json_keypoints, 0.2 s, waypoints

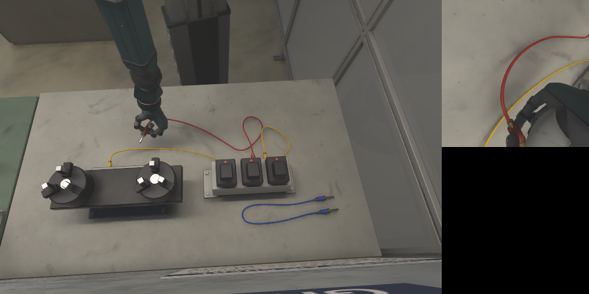R 396 -316 89, 6 -74 -67, 35 64 -68, 2, tips 18 35 105, 19 58 107, 7 45 63. Base. Camera 829 -185 844, -38 11 -92, 31 95 -1
{"arm": {"points": [389.3, -226.8, 169.0, 392.6, -322.9, 96.4, 400.3, -308.8, 81.4], "thumb": [17.7, 34.6, 105.4], "index": [18.9, 58.1, 106.8], "middle": [6.7, 45.0, 62.7]}, "base": [0.0, 0.0, 0.000]}

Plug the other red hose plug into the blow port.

{"arm": {"points": [395.6, -249.8, 156.5, 408.9, -344.3, 83.1, 412.6, -330.7, 69.0], "thumb": [20.6, 54.5, 94.4], "index": [22.1, 39.1, 95.8], "middle": [6.8, 44.4, 62.4]}}
